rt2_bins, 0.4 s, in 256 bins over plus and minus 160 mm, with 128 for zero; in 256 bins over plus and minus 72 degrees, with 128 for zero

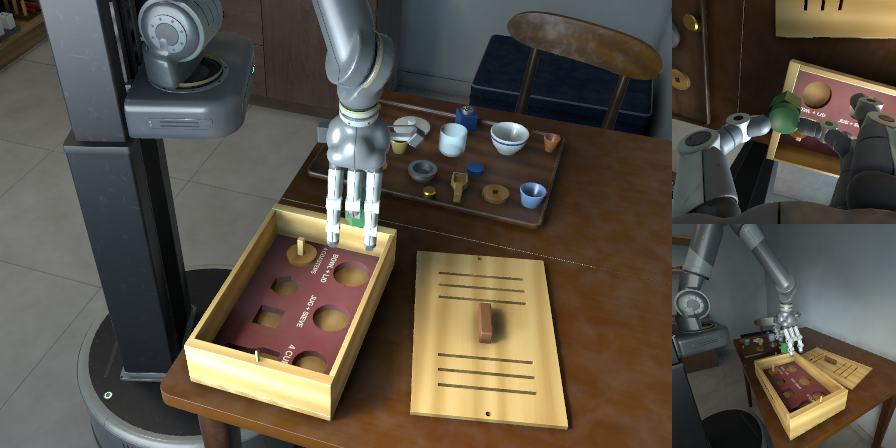R 376 -221 152, 2 12 -99, -11 -99 -12, 32, tips 0 -29 158, 30 95 176, 0 27 159, -30 94 176. Base. Camera 357 -1231 936, -1 77 -64, 100 2 1

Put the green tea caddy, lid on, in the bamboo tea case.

0 64 80 127 129 128 147 225 128 128 128 128 128 128 128 128 128 128 128 128 128 128 128
